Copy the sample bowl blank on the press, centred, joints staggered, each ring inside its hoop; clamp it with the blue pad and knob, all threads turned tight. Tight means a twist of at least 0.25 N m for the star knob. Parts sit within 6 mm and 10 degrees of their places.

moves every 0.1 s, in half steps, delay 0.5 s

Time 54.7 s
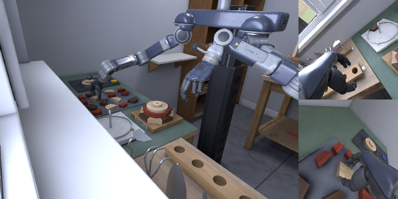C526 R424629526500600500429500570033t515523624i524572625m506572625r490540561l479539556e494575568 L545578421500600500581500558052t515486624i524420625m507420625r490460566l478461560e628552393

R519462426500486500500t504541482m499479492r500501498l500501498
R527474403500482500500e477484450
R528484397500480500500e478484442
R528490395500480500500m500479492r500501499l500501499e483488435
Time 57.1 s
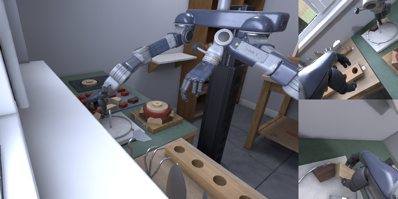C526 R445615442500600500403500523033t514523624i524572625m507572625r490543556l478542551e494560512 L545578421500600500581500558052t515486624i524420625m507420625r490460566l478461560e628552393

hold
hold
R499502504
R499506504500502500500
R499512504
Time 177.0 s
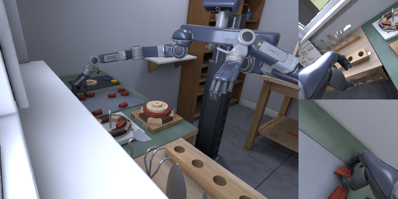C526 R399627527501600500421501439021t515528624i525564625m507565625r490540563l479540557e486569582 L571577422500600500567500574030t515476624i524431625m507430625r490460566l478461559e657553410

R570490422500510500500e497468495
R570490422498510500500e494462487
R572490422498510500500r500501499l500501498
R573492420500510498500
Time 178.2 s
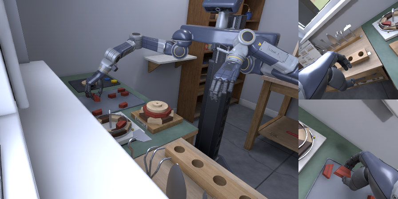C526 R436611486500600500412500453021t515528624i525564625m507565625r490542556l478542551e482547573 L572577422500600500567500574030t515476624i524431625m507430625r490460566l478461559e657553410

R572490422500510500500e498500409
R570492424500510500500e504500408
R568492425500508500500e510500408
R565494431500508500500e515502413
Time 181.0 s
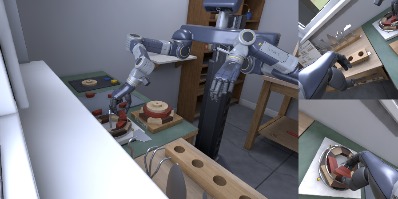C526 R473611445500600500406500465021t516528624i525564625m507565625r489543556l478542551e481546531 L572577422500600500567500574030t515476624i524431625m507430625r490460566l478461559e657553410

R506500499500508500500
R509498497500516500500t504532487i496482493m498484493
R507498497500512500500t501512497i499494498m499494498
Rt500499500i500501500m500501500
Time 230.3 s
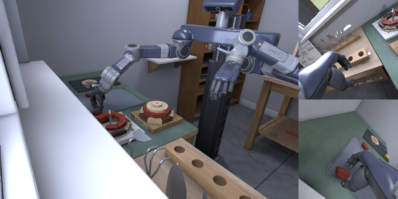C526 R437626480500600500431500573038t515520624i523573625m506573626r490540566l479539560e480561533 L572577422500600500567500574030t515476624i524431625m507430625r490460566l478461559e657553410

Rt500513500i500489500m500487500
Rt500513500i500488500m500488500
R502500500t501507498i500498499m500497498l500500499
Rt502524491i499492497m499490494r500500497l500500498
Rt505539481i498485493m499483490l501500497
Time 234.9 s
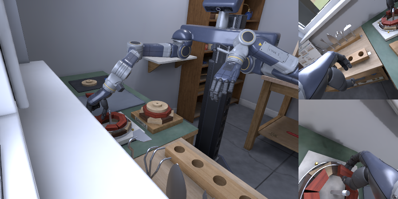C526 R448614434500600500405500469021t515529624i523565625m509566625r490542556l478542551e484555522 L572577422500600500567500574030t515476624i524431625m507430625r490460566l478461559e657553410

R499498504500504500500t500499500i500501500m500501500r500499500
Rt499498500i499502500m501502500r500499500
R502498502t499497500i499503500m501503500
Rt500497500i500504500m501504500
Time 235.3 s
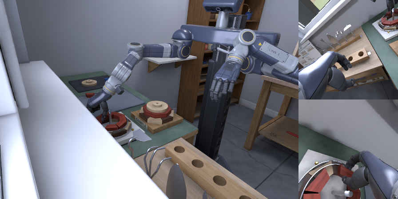C526 R448616435500600500404500474021t515529624i523565625m509566625r490542556l478542551e485556520 L572577422500600500567500574030t515476624i524431625m507430625r490460566l478461559e657553410

Rt500495500i500504500m499504500r500500503l500498504
Rt500497500i501501500m498501500r500499503l500499503
Rt500499500r500499507l501498506
Rl500500503
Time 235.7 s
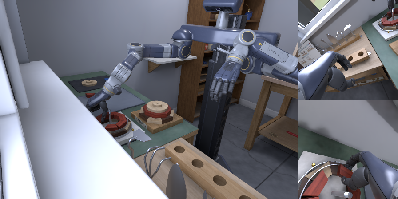C526 R447616435500600500403500477026t516526624i523568625m508568626r490541556l478542551e485556520 L572577422500600500567500574030t515476624i524431625m507430625r490460566l478461559e657553410

Rl500500503
Rr500500502l500500502
Rr500500502
R502496502r500500502
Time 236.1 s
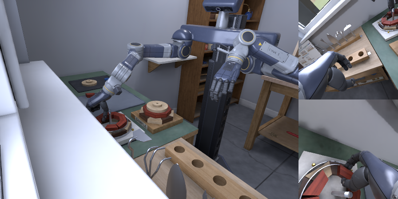C526 R447616435500600500403500477034t515522624i523571625m507571626r490541559l478541554e485556520 L572577422500600500567500574030t515476624i524431625m507430625r490460566l478461559e657553410

R501478504l501500501
R499460510500502500500t500498500i500503500m500503500
R492462529500512500500l500499501
R482478554500524500500l500499501e490484525
R472494581498534500500e484486538
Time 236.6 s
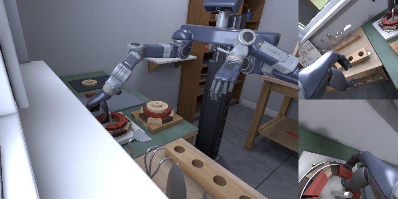C526 R447616435500600500403500477033t515523624i524570625m507570626r490540565l478540558e485556520 L572577422500600500567500574030t515476624i524431625m507430625r490460566l478461559e657553410

R467502596500542500500e485494546
R464504604500544500500e486498551
R464502604500544500500e488496551
R464504604500546500500
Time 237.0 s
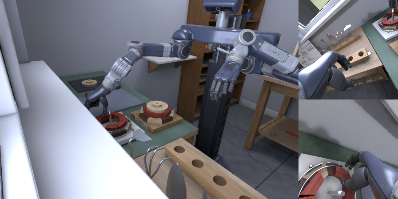C526 R446609439500600500401500483037t515521624i524573625m507573626r490540566l479539559e483552524 L572577422500600500567500574030t515476624i524431625m507430625r490460566l478461559e657553410

R466506604500546498500
R466504604502546498500
R464502604502546500500e496502538
R464504604500546500500e498500540
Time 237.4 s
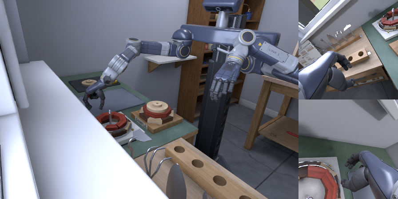C526 R438610460499600499401499514037t515521624i524573625m507573626r490540566l479539560e480551536 L572577422500600500567500574030t515476624i524431625m507430625r490460566l478461559e657553410

R464504604500544500500e499500536
R464504604500544500500e499502532
R464502604500546500500
R466504604500546500500
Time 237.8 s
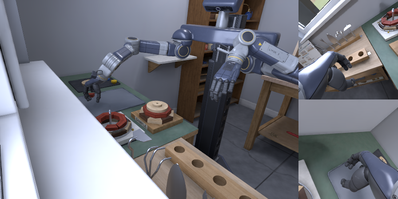C526 R430611483500600500412500548037t515521624i524573625m507573626r490540566l479539560e478552546 L572577422500600500567500574030t515476624i524431625m507430625r490460566l478461559e657553410

R466504602502544500500
R467504598502542500500
R470506591500540500500e499506506
R475512575500534500500e500508498
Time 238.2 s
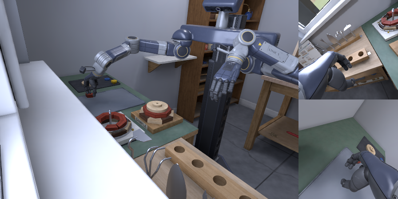C526 R422612505500600499433500575037t515521624i524573625m507573626r490540566l479539560e478552555 L572577422500600500567500574030t515476624i524431625m507430625r490460566l478461559e657553410

R482522554500524500500e499514494
R494536529
R499538510
R502524502
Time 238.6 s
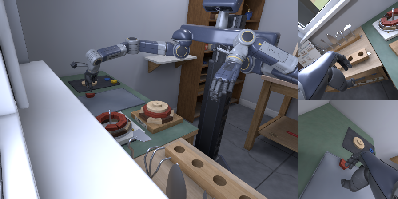C526 R414613527500600500462500592037t515521624i524573625m507573626r490540566l479539560e478554559 L572577422500600500567500574030t515476624i524431625m507430625r490460566l478461559e657553410

hold
hold
R502496500500502500500
R502498500
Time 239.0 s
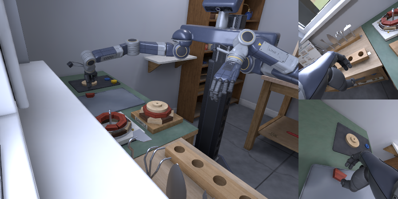C526 R411619537500600499475501597037t515521624i524573625m507573626r490540566l479539560e478558559 L572577422500600500567500574030t515476624i524431625m507430625r490460566l478461559e657553410

R502506498
R504518499
R504526499
R504530499
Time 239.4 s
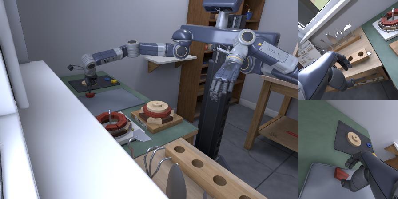C526 R411622537500600500475500597037t515521624i524573625m507573626r490540566l479539560e478559559 L572577422500600500567500574030t515476624i524431625m507430625r490460566l478461559e657553410

R504522499502498502500
hold
R502500500500500500500
hold
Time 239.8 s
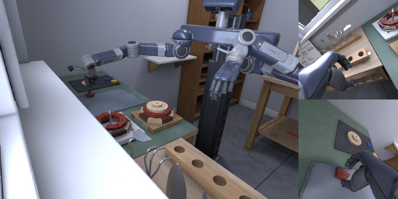C526 R411624537500600500476500597037t515521624i524573625m507573626r490540566l479539560e478561558 L572577422500600500567500574030t515476624i524431625m507430625r490460566l478461559e657553410

Rt500509500i500492500m500491500
R504500501t500513500i500488500m500487500
Ri500488500m499488500
Rt500507498i499498499m499497498
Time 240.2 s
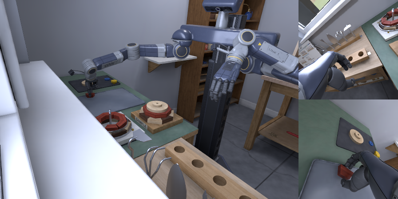C526 R411628536499600500475499597037t515521624i524573625m507573626r490540566l479539560e479563558 L572577422500600500567500574030t515476624i524431625m507430625r490460566l478461559e657553410

R502500500t502525490i498491496m499490494r500500498l500501498
Rt505539481i497484493m499484490r500500497l501500497
Rt505540480i498480493m499481490l501501497
Rt505540480i497478492m499478490r500500497l501501497
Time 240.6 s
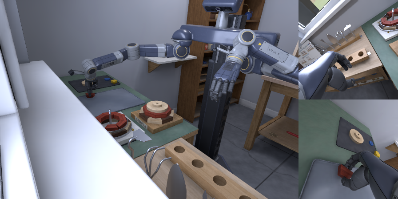C526 R411628536500600500476500597024t515527625i524566626m507566627r490540566l479539560e479563558 L572577422500600500567500574030t515476624i524431625m507430625r490460566l478461559e657553410

Rr500500497
Rl500500498
Rr500500497l500500498
R502486502
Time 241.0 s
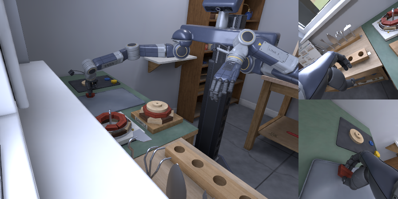C526 R411629536500600500476500597022t516530624i523567625m506566625r490540564l479539558e479563558 L572577422500600500567500574030t515476624i524431625m507430625r490460566l478461559e657553410

R502466500r500501497l500501498
R507454491500494500500e499474506
R514456474500484500500e499470506
R521466453500470500500t504540480r499501498l500501498e499476506
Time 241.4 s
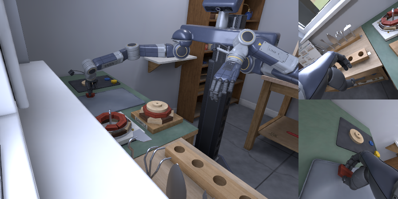C526 R411629536500600500476500597021t516530624i523567625m507566625r490540561l479540555e479563558 L572577422500600500567500574030t515476624i524431625m507430625r490460566l478461559e657553410

R529476429500458500500e499482504
R535484416500450500500e502486502
R536484408500444500500r500502499e499488494
R536484406500442500500e500486490
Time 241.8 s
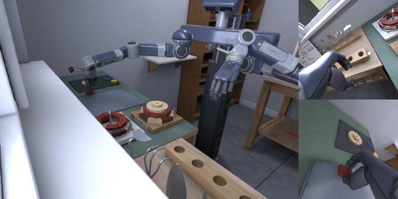C526 R412622535500600500472500596021t516530624i523567625m507566625r490541558l479541553e478558560 L572577422500600500567500574030t515476624i524431625m507430625r490460566l478461559e657553410

R536484406498444500500e498484484
R538484407498444500500
R538484407500444500500
R536484408500444500500
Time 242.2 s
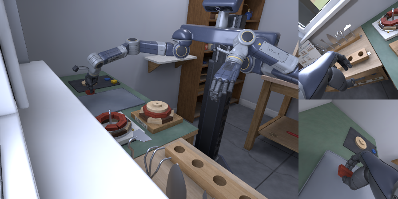C526 R418617519500600500442499582021t515530624i523567625m507566625r490542556l478542551e478554560 L572577422500600500567500574030t515476624i524431625m507430625r490460566l478461559e657553410

R536484408498444500500e499490478
R536484408498444500500
R538484407500442500500
R538484409500442500500
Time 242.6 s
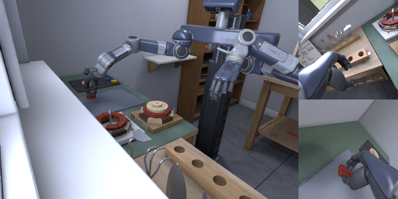C526 R426614498500600500413499550021t515530624i523567625m507566625r490543555l478542551e478552557 L572577422500600500567500574030t515476624i524431625m507430625r490460566l478461559e657553410

R536484408498444500500e501500468
R536484408498444500500e502498462
R536484408500444500500e503504456
R538484409498444500500e505506456
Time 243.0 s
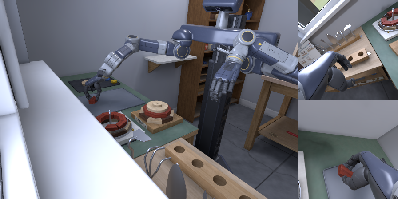C526 R434611477500600500400500509021t515530624i523567625m507566625r490543555l478542551e478550551 L572577422500600500567500574030t515476624i524431625m507430625r490460566l478461559e657553410

R538484409498444500500
R536484410498446500500
R533484416498448500500
R529492429500454502500
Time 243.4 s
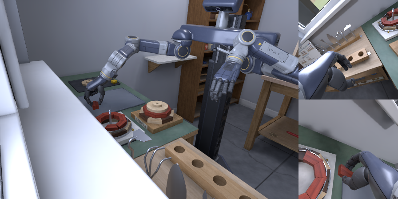C526 R442607457500600501406500466021t515530624i523567625m507566625r490543555l478542551e479550543 L572577422500600500567500574030t515476624i524431625m507430625r490460566l478461559e657553410

R522502445500464502500e513514453
R516516464498476500500t503539481e509512469
R508532485
R502532498500498500500
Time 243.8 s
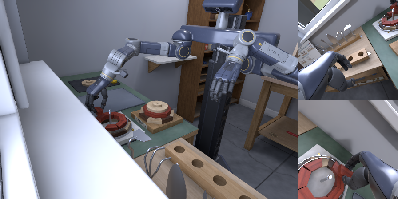C526 R449604436500600500428500431021t515530624i523567625m507566625r490543555l478542551e481553532 L572577422500600500567500574030t515476624i524431625m507430625r490460566l478461559e656554410

hold
hold
R502498502
hold
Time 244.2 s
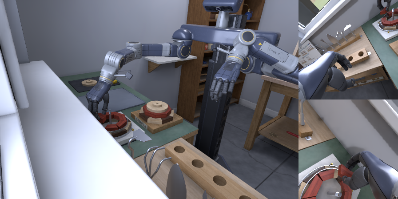C526 R454606425500600500446500416021t515530624i523567625m507566625r490543555l478542551e483556525 L572577422500600500567500574030t515476624i524431625m507430625r490460566l478461559e657553410

hold
R499500504
R499500504500498500500
R499500504
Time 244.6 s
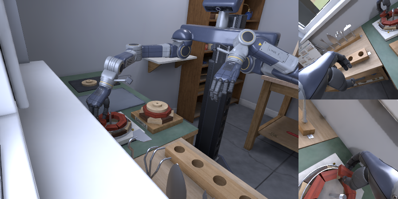C526 R454610425500600500446500416021t514530624i522567625m507566625r490543555l478542551e483558525 L572577422500600500567500574030t515476624i524431625m507430625r490460566l478461559e657553410

R499504504498498500500
R499512504
R500516502
R500510502
R503502505
R505498507
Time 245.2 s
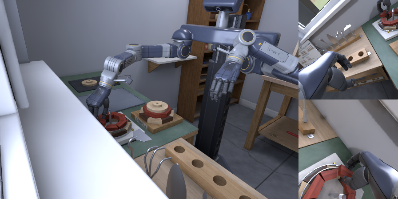C526 R453610426500600500447500415021t514530624i522567625m507566625r490543555l478542551e483558525 L572577422500600500567500574030t515476624i524431625m507430625r490460566l478461559e657553410

R505498509
R504498511
R505498509
R503500505
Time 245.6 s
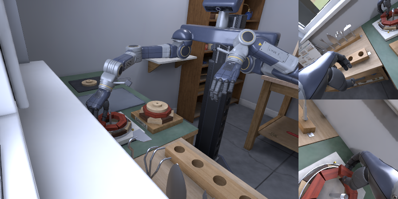C526 R453613426500600500448500415021t514530624i522567625m507566625r490543555l478542551e482560526 L572577422500600500567500574030t515476624i524431625m507430625r490460566l478461559e657553410

R502504502
R502510502
R502512500
R500510500
